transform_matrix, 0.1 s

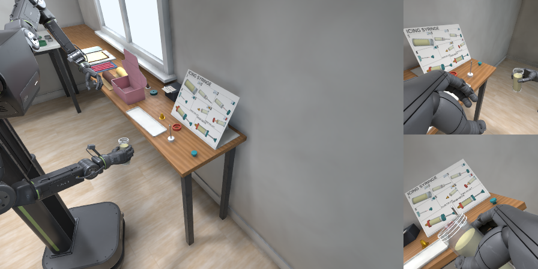R 403 -42 970, 21 93 -31, 98 -21 1, 32, tips 12 17 104, 17 62 105, 3 61 105, -10 62 102, -23 62 92. L 261 301 1110, -13 -70 -71, -98 17 0, 27, tips 13 -19 104, 20 -59 105, 6 -59 105, -8 -34 55, -18 -33 50. Base. Camera 576 -904 1725, 17 75 -64, 98 -22 0
right matrix: 0.054 0.977 0.205 0.403 0.305 -0.212 0.928 -0.042 0.951 0.013 -0.310 0.970; gripper: 0.032; thumb: 0.012 0.017 0.104; index: 0.017 0.062 0.105; middle: 0.003 0.061 0.105; ring: -0.010 0.062 0.102; little: -0.023 0.062 0.092
left matrix: -0.120 -0.985 -0.126 0.261 -0.695 0.174 -0.697 0.301 0.708 0.004 -0.706 1.110; gripper: 0.027; thumb: 0.013 -0.019 0.104; index: 0.020 -0.059 0.105; middle: 0.006 -0.059 0.105; ring: -0.008 -0.034 0.055; little: -0.018 -0.033 0.050
base: 0.000 0.000 0.000

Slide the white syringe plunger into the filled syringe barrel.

right matrix: -0.027 0.982 0.188 0.394 0.132 -0.183 0.974 -0.018 0.991 0.051 -0.124 1.004; gripper: 0.017; thumb: 0.012 0.052 0.091; index: 0.017 0.042 0.099; middle: 0.004 0.050 0.102; ring: -0.010 0.056 0.101; little: -0.022 0.059 0.091
left matrix: -0.120 -0.985 -0.126 0.261 -0.696 0.174 -0.697 0.301 0.708 0.003 -0.706 1.110; gripper: 0.028; ring: -0.008 -0.034 0.054; little: -0.018 -0.033 0.049
